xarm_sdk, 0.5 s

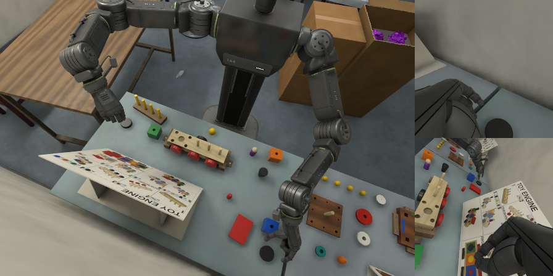R 506 -339 208, 0 0 -100, 57 82 0, 0, tips 11 35 104, 16 43 106, 6 37 57, -8 35 51, -18 33 46. L 719 263 56, 48 -33 -81, -57 -82 0, 42, tips 12 -2 105, 12 -77 105, 5 -37 63, -9 -33 55, -18 -33 50. Base. Camera 788 8 801, -45 -9 -89, -30 95 6
right.set_servo_cartesian([506.5, -338.7, 208.0, 179.9, -0.2, 145.0])
right.set_gripper_position(0)
right.move_thumb(10.7, 35.3, 103.6)
right.move_index(15.9, 43.2, 105.6)
right.move_middle(5.5, 36.9, 57.4)
right.move_ring(-8.2, 34.5, 50.8)
right.move_little(-18.1, 33.4, 45.9)
left.set_servo_cartesian([719.2, 263.4, 56.1, 179.9, -35.8, -34.6])
left.set_gripper_position(448)
left.move_thumb(12.4, -1.6, 104.6)
left.move_index(12.3, -76.9, 105.4)
left.move_middle(5.4, -36.6, 62.8)
left.move_ring(-8.6, -33.5, 55.4)
left.move_little(-17.8, -32.7, 50.0)
base.move(0.0, 0.0, 0.0)

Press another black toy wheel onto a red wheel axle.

right.set_servo_cartesian([506.7, -338.6, 207.9, 179.8, -0.2, 145.0])
right.set_gripper_position(4)
right.move_thumb(11.7, 39.1, 102.5)
right.move_index(15.3, 39.1, 104.3)
right.move_middle(5.5, 36.9, 57.3)
right.move_ring(-8.3, 34.6, 50.8)
right.move_little(-17.9, 33.4, 45.8)
left.set_servo_cartesian([728.2, 258.8, 29.1, 180.0, -35.7, -34.7])
left.set_gripper_position(444)
left.move_thumb(12.4, -1.7, 104.6)
left.move_ring(-7.9, -33.4, 55.3)
left.move_little(-17.3, -32.8, 49.6)
